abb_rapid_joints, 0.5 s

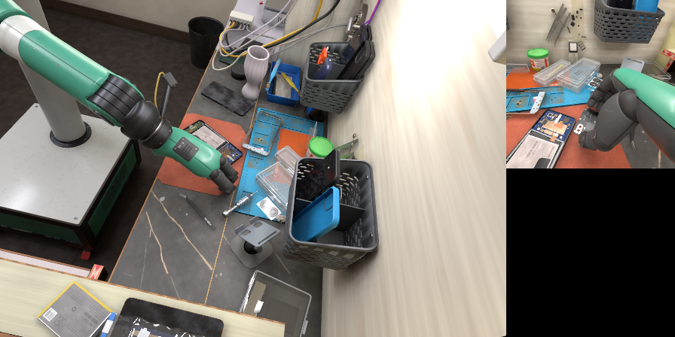R joints -68 20 67 24 -44 4, 243 687 28, -35 27 -90, 47 88 7, 55, tips 22 20 153, 30 95 155, 6 96 154. Camera 673 750 617, -62 3 -78, -17 97 17
MoveAbsJ [-68.1,20.2,66.7,23.5,-43.7,3.7], vmax, fine, tool0;
g_MoveTo 54.9;
Set_thumb [21.5,20.4,153.4];
Set_index [29.6,95.1,154.8];
Set_middle [5.8,96.3,154.4];

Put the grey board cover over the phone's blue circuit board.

MoveAbsJ [-68.1,20.3,66.1,23.7,-43.1,3.4], vmax, fine, tool0;
g_MoveTo 36.6;
Set_thumb [21.7,28.8,153.4];
Set_index [29.6,88.1,154.8];
Set_middle [6.0,89.4,154.6];
